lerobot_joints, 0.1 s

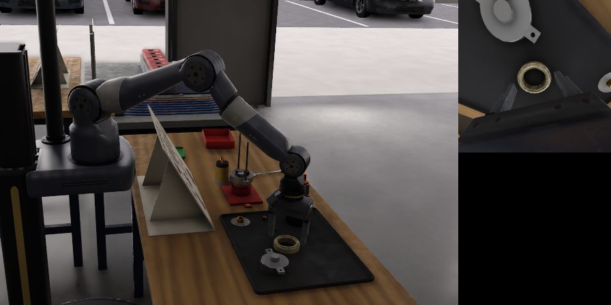R joints 35 74 49 0 57 -85, 558 -347 40, 0 0 -100, -77 64 1, 82. Torso joints 587. Base. Camera 40 -1538 783, 26 90 -36, 97 -26 4
{"j1.pos": 34.9, "j2.pos": 73.8, "j3.pos": 49.2, "j4.pos": 0.1, "j5.pos": 57.2, "j6.pos": -85.1, "grip.pos": 74, "t1.pos": 586.6, "forward.pos": 0.0, "left.pos": 0.0, "turn_left.pos": 0.0}

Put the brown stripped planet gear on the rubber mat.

{"j1.pos": 34.2, "j2.pos": 68.3, "j3.pos": 51.6, "j4.pos": -0.8, "j5.pos": 60.6, "j6.pos": -81.1, "grip.pos": 74, "t1.pos": 586.7, "forward.pos": 0.0, "left.pos": 0.1, "turn_left.pos": 0.0}
